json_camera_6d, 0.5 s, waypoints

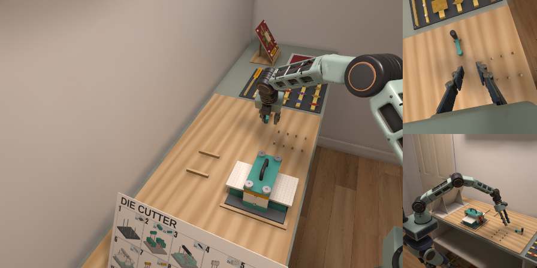R 286 -65 1185, 23 39 89, 91 25 -34, 38. Base. Camera 1657, -4 -76 -65
{"arm": {"position": [0.286, -0.065, 1.185], "rotation": [0.357, -0.885, 0.298, 0.906, 0.250, -0.343], "gripper": 0.038}, "base": [0.000, 0.000, 0.000]}

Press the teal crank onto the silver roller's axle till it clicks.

{"arm": {"position": [0.288, -0.128, 1.230], "rotation": [0.228, -0.968, -0.102, 0.906, 0.250, -0.341], "gripper": 0.038}, "base": [0.000, 0.000, 0.000]}
